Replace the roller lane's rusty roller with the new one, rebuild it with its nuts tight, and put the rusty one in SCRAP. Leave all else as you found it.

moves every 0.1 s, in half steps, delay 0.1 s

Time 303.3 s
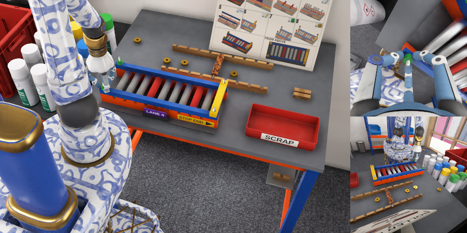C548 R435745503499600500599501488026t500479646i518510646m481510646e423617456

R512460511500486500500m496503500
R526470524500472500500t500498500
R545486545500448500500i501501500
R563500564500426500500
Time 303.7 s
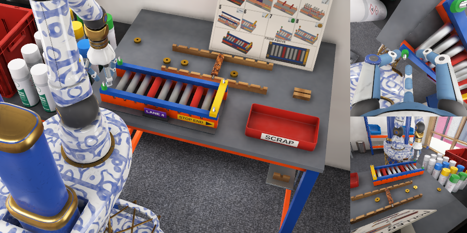C548 R437737506499600501600501499039t500472647i524513647m476514646e426615451

R575510575500414500500
R584516581502404499500
R587518582502400499500
R585518583503400501500
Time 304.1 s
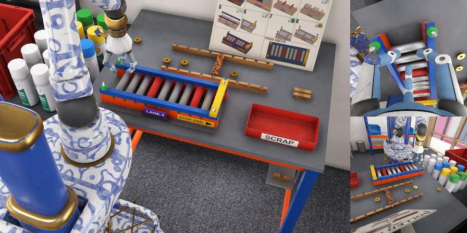C548 R450738519499600500588501548040t500472647i524514647m476514646e428620467

R582518582503402501500
R584518581503402501500
R584518581503402501500e559552559
R580518579504406499500
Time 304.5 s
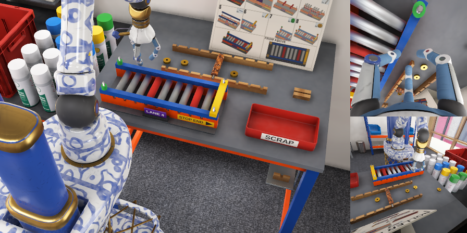C548 R470743538499600499524501597040t500472647i524514647m476514646e439630483

R568524568504416499500
R557530556504428499500
R541536540503442498500
R528540527502456499500
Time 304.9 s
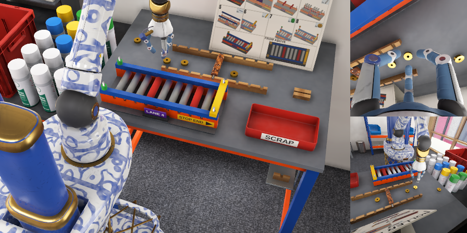C548 R485748553499600500463500593040t500472647i524514647m476514646e452642493

R513532515502474499500
R504522507
hold
hold
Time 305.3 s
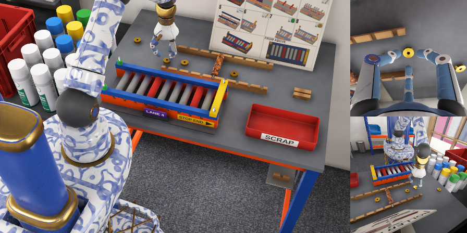C548 R489755557499600500444500583040t500472647i524514647m476514646e456648496

R500500500
hold
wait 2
R500514500
R499528498
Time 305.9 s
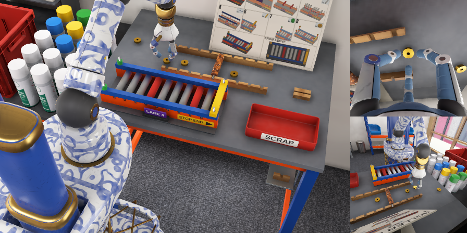C548 R489755557500600500445500583040t500472647i524514647m476514646e456648496

R500528500
R500520500
R500516500
R499514498
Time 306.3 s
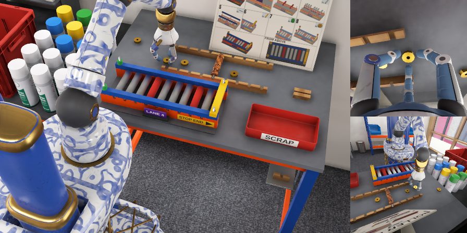C548 R489760557500600500445500583040t500472647i524514647m476514646e457651498

R499508498
R500502500
hold
hold
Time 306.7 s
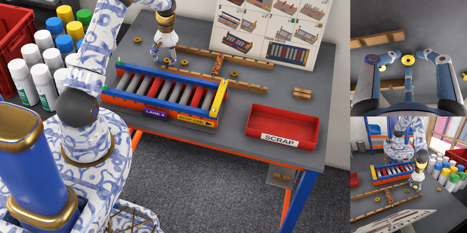C548 R488762557500600500445500583040t500472647i524514647m476514646e457652499

R500498500500506500500t500503500i497498500m502499500
R500498500500512500500t500505500i495497500m504498500
R500500500500514500500t500505500m504498500
R500500500500514500500t500505500i495497500m504498500
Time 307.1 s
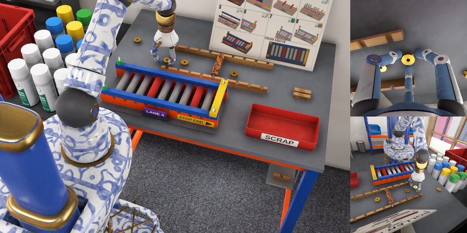C548 R489762557500600500448500586035t500475647i522513647m477513646e457652499

R500500500500514500500t500505500i496498500m504498500
R500500500500512500500m504497500
R500500500500508500500t500503499i495497498m504498499
Rt500506497i491494495m508495496
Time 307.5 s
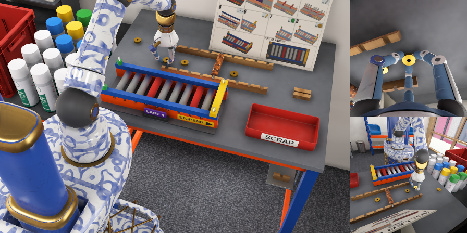C548 R489762557500600500457500590026t500479647i518511647m481511647e456652499

Rt500508496i489494494m509494495
Rt500506497i492495496m507496496
R499494498
R498478497
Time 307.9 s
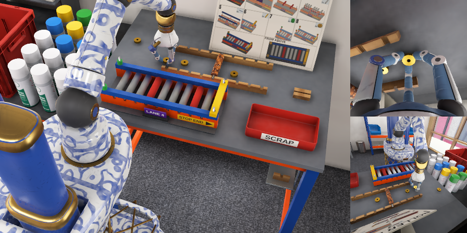C548 R488762557500600500458500591024t500480646i517510646m482510646e456652499

R496460493500496500500m507497497
R487452485500480500500
R478450479500460500500
R466452467500446500500t500507497i492495496m508497497
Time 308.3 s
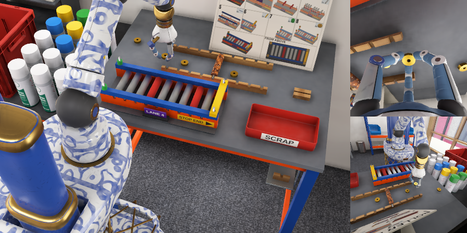C548 R486754555500600501449499586024t500480646i517510646m482510646e455647496

R458458459500438500500i490494495m509496496
R448460448500428500500t500508496i489493494m510495495
R440464439498420501500t500509496
R432466432498414501500m510495495
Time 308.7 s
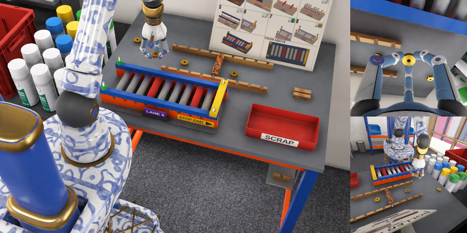C548 R477745545500600501415500552024t500480646i517510646m482510645e452635486

R427470428498410501500e474448436
R422474425498406501500
R422478425498406501500
R424478423498406501500
